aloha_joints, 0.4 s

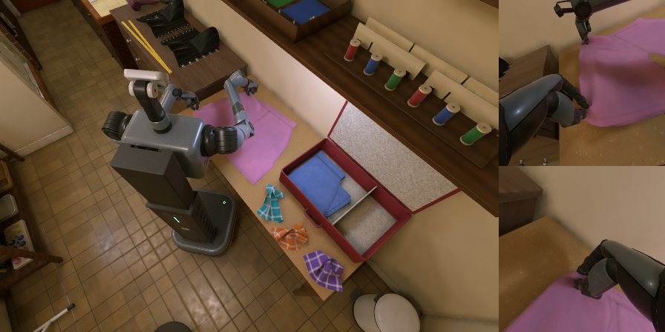R joints 40 14 -26 63 -4 -78 70, 714 -209 55, 0 0 -100, 77 -64 0, 0, tips 17 32 122, 24 48 124, 6 48 121, -14 43 56. L joints 8 12 -15 114 35 -85 -2, 505 99 73, -19 -19 -96, -82 57 5, 0, tips 13 -43 122, 24 -55 124, 6 -45 63, -14 -42 57. Torso joints 660. Base. Camera -429 -411 1218, 46 8 -88, 18 -98 0
[0.137, 0.213, -0.254, 1.994, 0.604, -1.490, -0.037, 0.00, 0.013, -0.043, 0.122, 0.024, -0.055, 0.124, 0.006, -0.045, 0.063, -0.014, -0.042, 0.057, 0.699, 0.242, -0.462, 1.096, -0.074, -1.365, 1.216, 0.00, 0.017, 0.032, 0.122, 0.024, 0.048, 0.124, 0.006, 0.048, 0.121, -0.014, 0.043, 0.056, 0.660, 0.000, 0.000, 0.000]

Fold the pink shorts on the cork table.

[0.166, 0.255, -0.296, 2.079, 0.622, -1.540, 0.071, 0.00, 0.018, -0.056, 0.117, 0.023, -0.040, 0.117, 0.006, -0.045, 0.063, -0.013, -0.042, 0.057, 0.668, 0.279, -0.423, 1.222, -0.064, -1.446, 1.165, 0.00, 0.020, 0.063, 0.109, 0.022, 0.030, 0.115, 0.006, 0.038, 0.116, -0.013, 0.042, 0.057, 0.660, 0.000, 0.000, 0.000]
